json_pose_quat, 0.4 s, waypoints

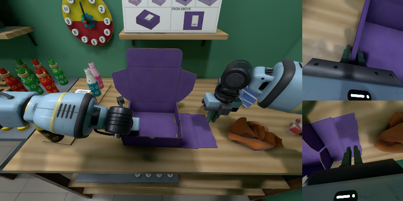R 518 -249 865, 1 0 -100, -6 -100 0, 9. L 526 109 804, 51 9 -85, 1 -100 -10, 17. Base. Head 0 43. Camera 215 0 1250, 73 0 -68, 0 -100 0
{"right": {"position": [0.518, -0.249, 0.865], "rotation": [0.001, -1.000, 0.028, -0.003], "gripper": 0.009}, "left": {"position": [0.526, 0.109, 0.804], "rotation": [0.049, -0.963, 0.007, -0.266], "gripper": 0.017}, "base": [0.000, 0.000, 0.000], "head": [0.001, 0.752]}

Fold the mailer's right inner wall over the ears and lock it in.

{"right": {"position": [0.517, -0.290, 0.814], "rotation": [-0.001, -1.000, 0.027, -0.001], "gripper": 0.003}, "left": {"position": [0.530, 0.109, 0.791], "rotation": [0.057, -0.958, 0.005, -0.282], "gripper": 0.014}, "head": [-0.002, 0.751]}
